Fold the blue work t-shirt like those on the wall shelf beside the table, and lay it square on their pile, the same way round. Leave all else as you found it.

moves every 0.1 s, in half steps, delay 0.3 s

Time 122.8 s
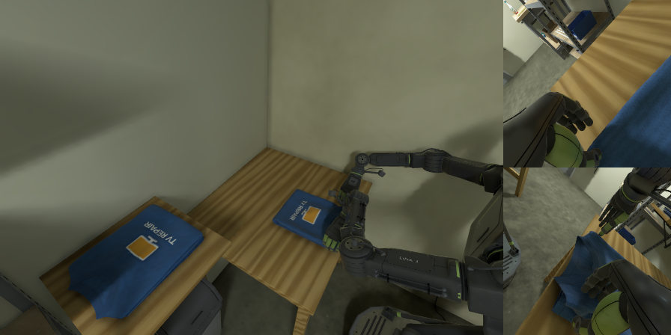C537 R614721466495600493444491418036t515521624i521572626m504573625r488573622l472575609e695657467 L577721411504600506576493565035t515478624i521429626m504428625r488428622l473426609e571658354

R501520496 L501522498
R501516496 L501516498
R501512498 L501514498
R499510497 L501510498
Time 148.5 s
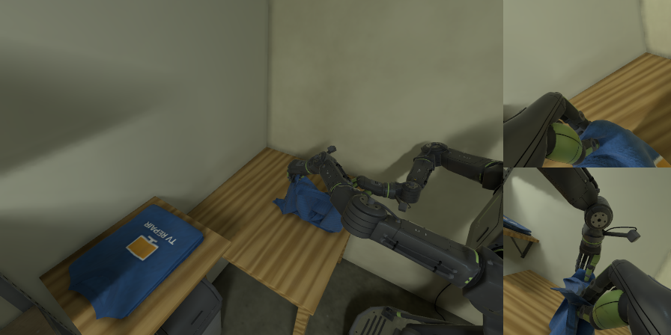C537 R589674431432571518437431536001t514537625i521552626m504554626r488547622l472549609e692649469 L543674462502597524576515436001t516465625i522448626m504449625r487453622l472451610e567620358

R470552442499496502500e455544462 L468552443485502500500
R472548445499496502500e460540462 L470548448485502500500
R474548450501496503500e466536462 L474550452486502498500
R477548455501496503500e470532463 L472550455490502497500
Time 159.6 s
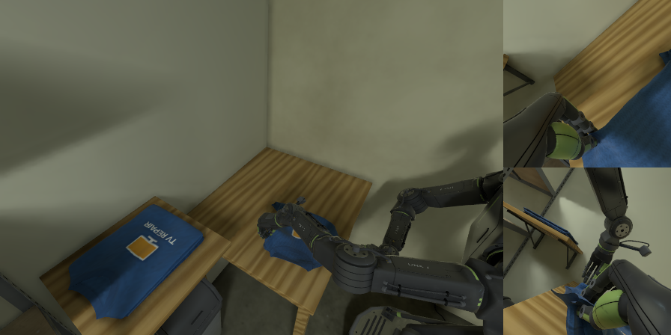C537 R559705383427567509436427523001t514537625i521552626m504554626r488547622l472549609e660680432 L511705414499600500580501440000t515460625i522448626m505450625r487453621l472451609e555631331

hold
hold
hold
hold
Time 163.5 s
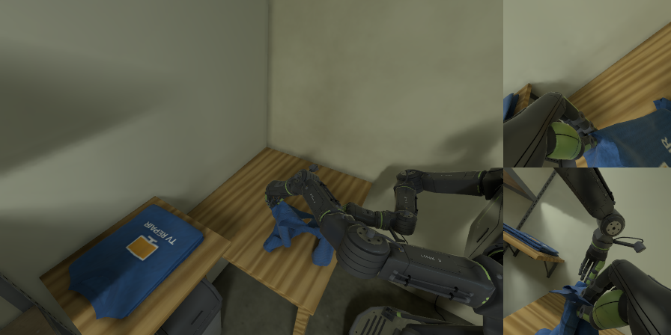C537 R567671396428568513437427527001t514537625i521552626m504554626r488547622l472549609e661667446 L518671426496599512579510440000t515460625i522448626m505450625r487453621l472451609e556616331

R517434520500504500500e495466515 L515434519506500502500
R515432519500504500500e495464515 L515432518506502502500
R515430519e494462513 L515430518506502502500
R515428518500504500500e494460513 L515428518505500504500
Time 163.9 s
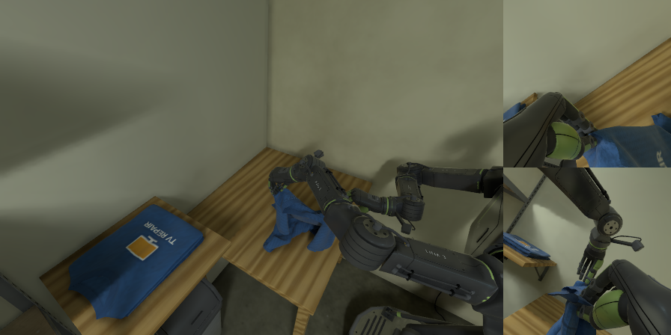C537 R570658400428568515438427529001t514537625i521552626m504554626r488547622l472549609e660661449 L521658431495599516579514440000t515460625i522448626m505450625r487453621l472451609e557611332

R515428518 L516430516508500502500
R514428515500502500500 L515426518510500503500
R513430517499502502500 L514430515511500506500
R513426517501502504500e497456510 L514426515513502506500
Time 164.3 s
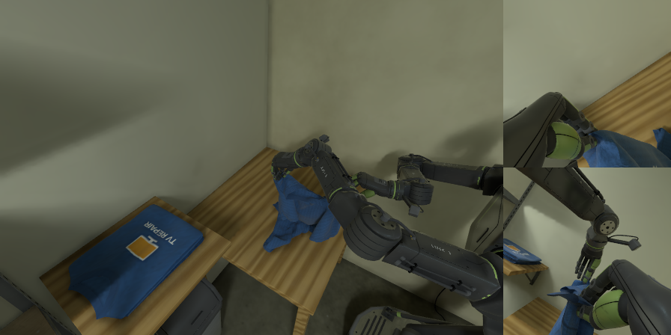C537 R572645404429568517438428531001t514537625i521552626m504554626r488547622l472549609e658653452 L523645434493598519578517440000t515460625i522448626m505450625r487453621l472451609e559605334

R514432515501502504500 L513432513511502504500
R510458507 L510456507
R506484502
R502496501 L502498501
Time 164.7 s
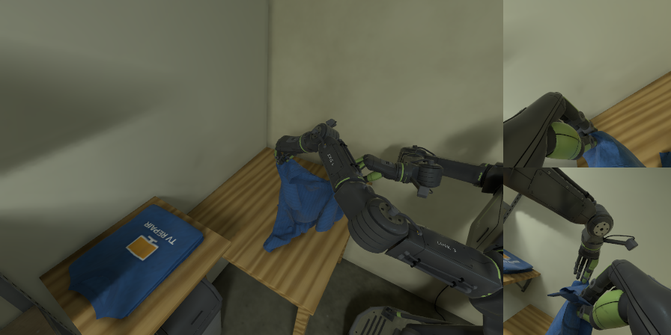C537 R575627408428567518440427532001t514537625i521552626m504554626r488547622l472549609e657644454 L526627439490595528577525442000t515460625i522448626m505450625r487453621l472451609e561600335

L502498501501500503500
hold
L503498497500500500500
hold
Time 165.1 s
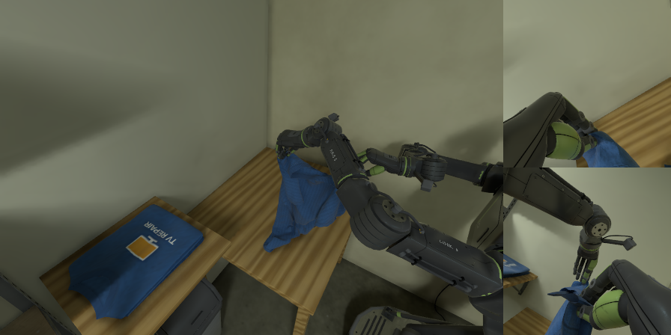C537 R576624409428567518440426532001t514537625i521552626m504554626r488547622l472549609e657641455 L526624440490595530577526442000t515460625i522448626m505450625r487453621l472451609e562599336

hold
hold
hold
hold
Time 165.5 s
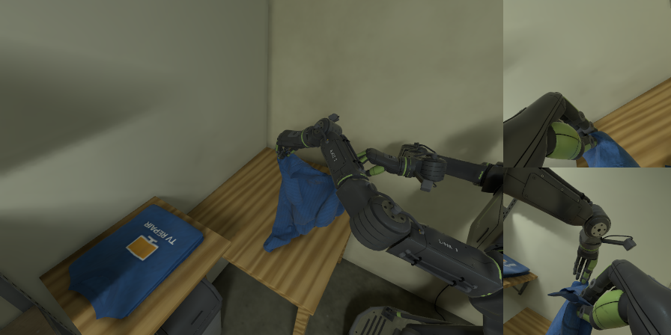C537 R576624409428567518440426532001t514537625i521552626m504554626r488547622l472549609e657641455 L526624440490595530577527442000t515460625i522448626m505450625r487453621l472451609e562599336

hold
L504496499
hold
hold
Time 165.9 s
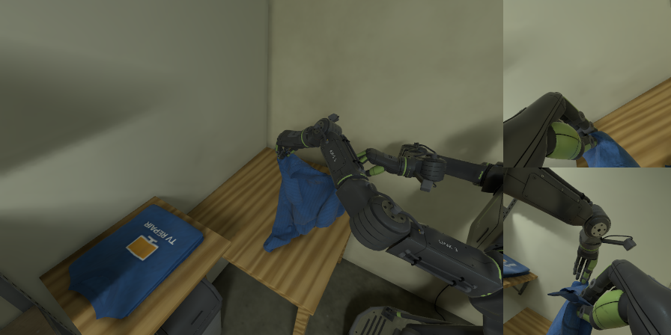C537 R575624409428567518440426532001t514537625i521552626m504554626r488547622l472549609e657641455 L526624440490595530577527442000t515460625i522448626m505450625r487453621l472451609e562599336

hold
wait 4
R506468506 L508468507506500502500e508486507
R511438512499502502500 L511438512511500506500
R514426515501502504500 L515424513511500506500
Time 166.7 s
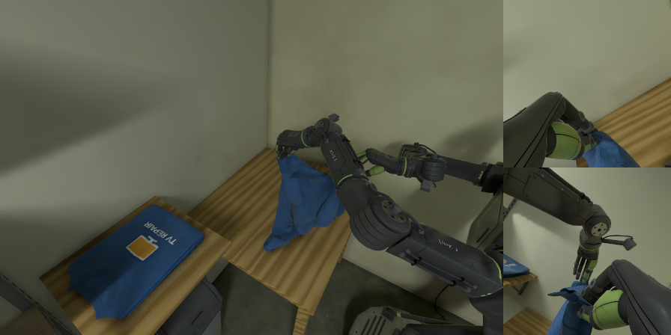C537 R575624409428567518440426532001t514537625i521552626m504554626r488547622l472549609e657641455 L526624440490595530577527442000t515460625i522448626m505450625r487453621l472451609e562599336

R514426515501502504500 L515428513511502504500
R512428514501502504500e503454505 L515428513511502504500
R511430512 L511430512511502506500
R511430512501502504500 L511430512511500506500
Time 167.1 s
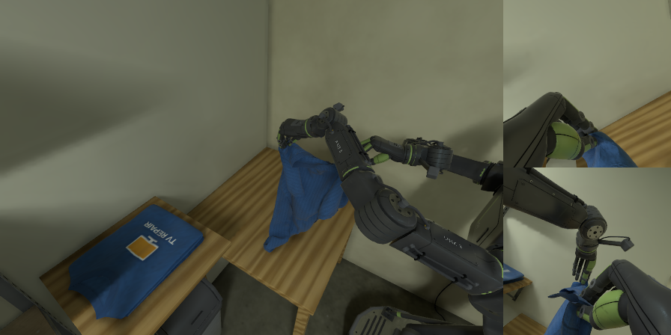C537 R577612412427565519442425533001t514537625i521552626m504554626r488547622l472549609e657635455 L528611442487592537576533444000t515460625i522448626m505450625r487453621l472451609e564595337

R511430512 L511434512511500506500e518478516
R511434512499502504500e508456502 L511434510511502504500e518478516
R511436510e515446505 L510434509511502504500
R510438509501502503500e516448503 L510438509510500503500
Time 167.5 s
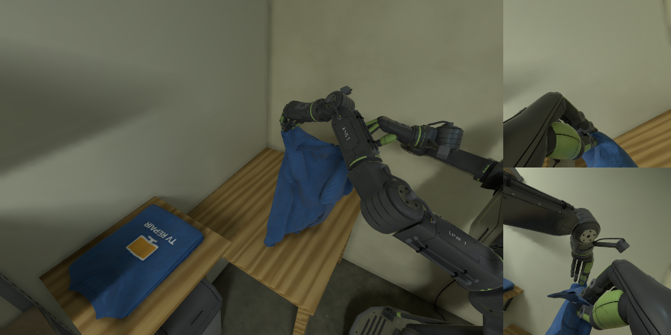C537 R579597415425563520444424533001t514537625i521552626m504554626r488547622l472549609e657626456 L529597446484588544574540446000t515460625i522448626m505450625r487453621l472451609e567591339

R508440509501502504500e511458499 L510440509509500505500
R508442507e504468495 L508444507509500505500
R508444507501500503500 L508446507510500503500
R507448504501500503500 L508448507510502503500
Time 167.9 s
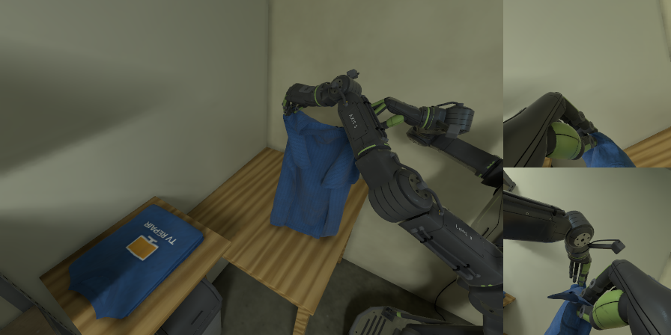C537 R580583417424562521446423534001t514537625i521552626m504554626r488547622l472549609e659614456 L531583448483585550573546449000t514460625i522448626m505450625r487453621l472451609e572586342

R506450506 L507450504507502504500
R507452504501502504500 L509452505507500504500
R507456504 L507458504508500502500
R506474502 L506474502
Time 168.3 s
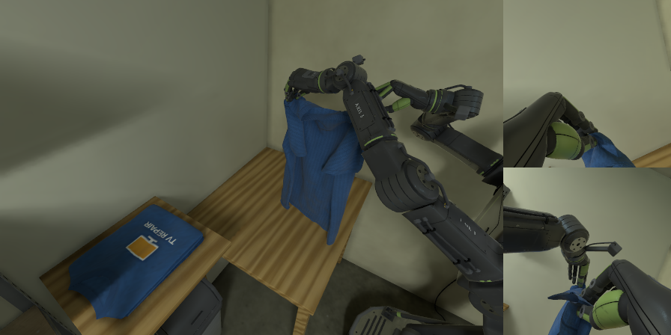C537 R581572419424561521447422534001t514537625i521552626m504554626r488547622l472549609e660608455 L532571450481581556571551451000t514460625i522448626m505450625r487453621l472451609e576583346

hold
R501498498
L501498496
R503498499
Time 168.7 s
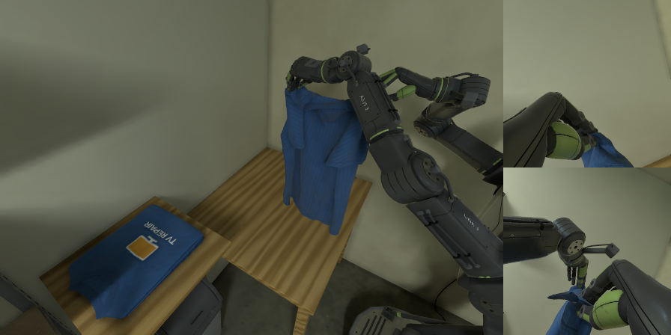C537 R582565420423560522449421534001t514537625i521552626m504554626r488547622l472549609e660603453 L533564452480578559570554453000t514460625i522448626m505450625r487453621l472451609e580581350

hold
hold
hold
hold
